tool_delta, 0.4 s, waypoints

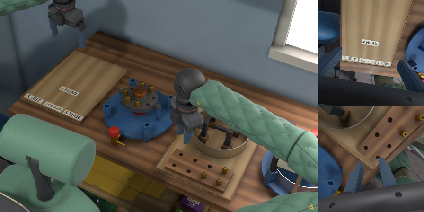R 119 1058 995, 0 100 1, 45 1 -89, 30. L -269 965 1347, 1 100 0, 86 0 -52, 110. Camera 1188, 3 69 73, 100 -4 0

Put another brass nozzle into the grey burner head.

R525595548499500500500 L500501500
